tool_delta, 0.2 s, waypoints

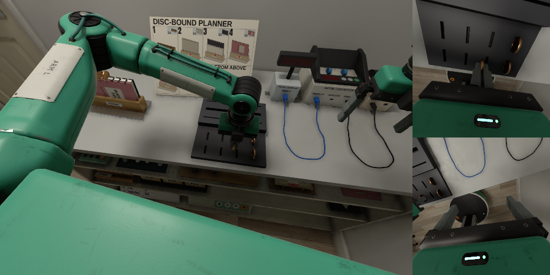R 377 320 270, 0 100 0, 96 0 -27, 110. L 92 506 330, 0 100 0, 99 0 -16, 4. Base. Camera 1332, 0 82 57, 100 0 0

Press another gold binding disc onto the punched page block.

R500500501500500500500 L514460486500500500496 B500500500
